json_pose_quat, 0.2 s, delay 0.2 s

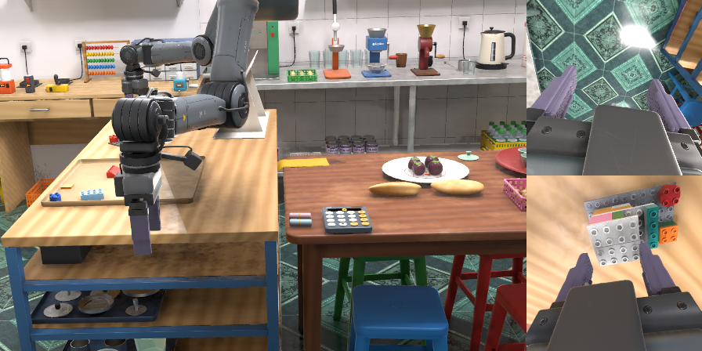R 469 -571 973, 0 0 -100, 75 -66 1, 64. L 203 737 1051, 0 0 -100, 0 -100 0, 94. Base. Camera -27 1858 1527, 2 -95 -31, -100 -1 -3
{"right": {"position": [0.469, -0.571, 0.973], "rotation": [0.003, 0.911, 0.413, 0.001], "gripper": 0.064}, "left": {"position": [0.203, 0.737, 1.051], "rotation": [0.000, -1.000, 0.000, 0.000], "gripper": 0.094}, "base": [0.000, 0.000, 0.000]}

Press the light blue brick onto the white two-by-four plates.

{"right": {"position": [0.473, -0.520, 0.978], "rotation": [0.001, 0.914, 0.405, 0.000], "gripper": 0.038}}
